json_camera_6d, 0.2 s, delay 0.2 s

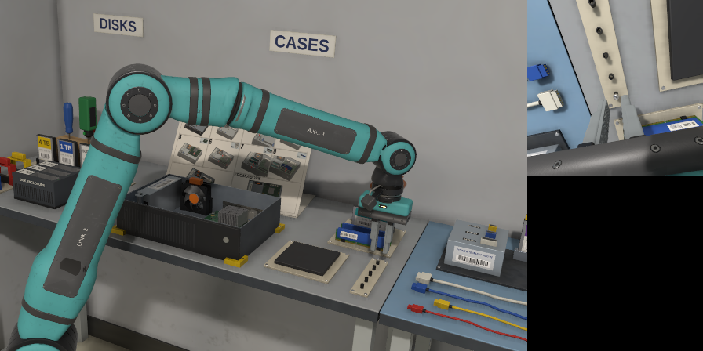R 269 163 1348, -5 94 33, -90 -18 39, 18. Base. Camera 1430, 5 -94 -32
{"arm": {"position": [0.269, 0.163, 1.348], "rotation": [-0.432, 0.273, -0.859, -0.900, -0.183, 0.395], "gripper": 0.018}, "base": [0.000, 0.000, 0.000]}

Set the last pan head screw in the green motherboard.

{"arm": {"position": [0.266, 0.186, 1.356], "rotation": [-0.432, 0.273, -0.859, -0.900, -0.183, 0.395], "gripper": 0.018}, "base": [0.000, 0.000, 0.000]}
